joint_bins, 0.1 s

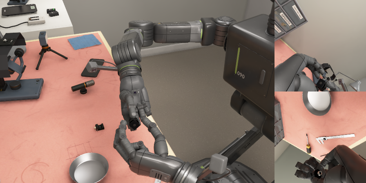R joints 97 24 -78 85 109 -40 159, 589 111 206, 27 94 21, 3 21 -98, 9, tips 15 29 124, 15 62 125, 7 45 63, -10 43 56, -22 42 51. L joints 57 42 -32 88 129 -37 34, 595 137 215, -11 -98 19, -99 11 -1, 36, tips 15 -21 124, 24 -72 125, 6 -72 126, -10 -40 66, -21 -39 60. Torso joints 209. Camera 771 526 616, -34 -74 -58, -91 42 0

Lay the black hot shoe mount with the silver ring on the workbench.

128 131 127 131 128 128 128 0 128 128 128 128 128 128 128 128 128 128 128 128 128 128 128 130 129 130 124 130 123 128 95 128 128 128 128 128 128 128 128 128 128 128 128 128 128 128 128
